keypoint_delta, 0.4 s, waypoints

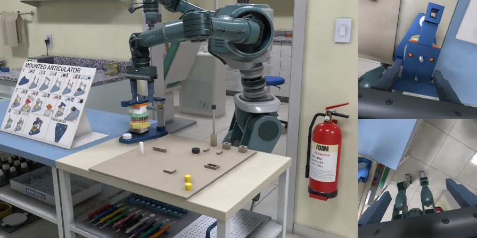R -121 141 1827, 0 100 0, -8 0 100, 110. L -140 326 1488, 0 100 0, -82 0 57, 66. Base. Camera 1332, 0 26 96, 100 2 0

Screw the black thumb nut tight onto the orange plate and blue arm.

R500500500 L502482500504501496496500500 B500500500
